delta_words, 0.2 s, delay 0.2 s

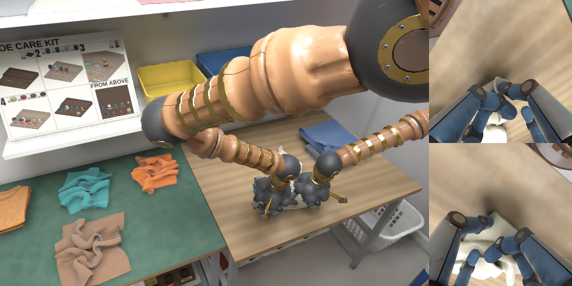R 368 899 721, -4 97 24, -98 0 -18, 40, tips 0 -30 179, -21 0 142, -1 29 179, -72 0 179. L 195 854 656, -9 97 23, -94 0 -34, 1, tips 0 7 176, -21 0 142, 0 -14 177, -72 0 179. Base. Camera 920, 0 64 77, 100 -1 0

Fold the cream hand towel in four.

R right 1 down 2 tipaway 0 close 17t500510500i500500501m501493500r500500500 L right 0 tipaway 0 close 1t500488492i500500500m501513493r500500500 B500500500
